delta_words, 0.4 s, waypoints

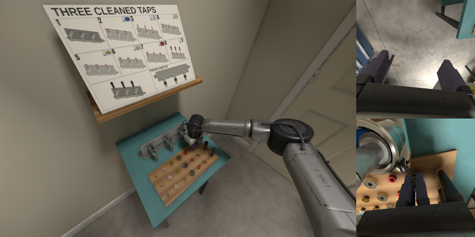R 83 581 384, 0 100 0, 79 0 61, 7. L -398 252 -10, 0 100 0, 95 0 32, 94. Base. Head -19 44. Camera 1427, 0 69 72, 100 0 0

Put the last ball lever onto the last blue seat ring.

R left 11 up 49 near 3 close 7 B500500500
